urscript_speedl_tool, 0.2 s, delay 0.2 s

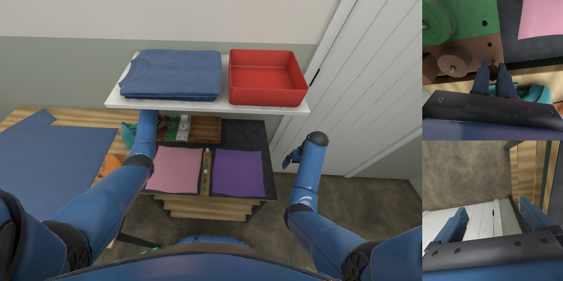R 421 772 392, 0 100 0, -100 0 5, 94. L -314 741 583, -18 98 8, -42 0 -91, 17. Head 3 54. Camera 794, 0 81 58, 100 0 0

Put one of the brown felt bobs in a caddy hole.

speedl(in_tool([0.000, 0.000, 0.000, 0.00, 0.00, 0.00]), a=5) # right
rq_move(0) # right
speedl(in_tool([0.000, 0.000, 0.000, 0.01, 0.02, -0.02]), a=5) # left
rq_move(173) # left
set_head([0.00, 0.00])
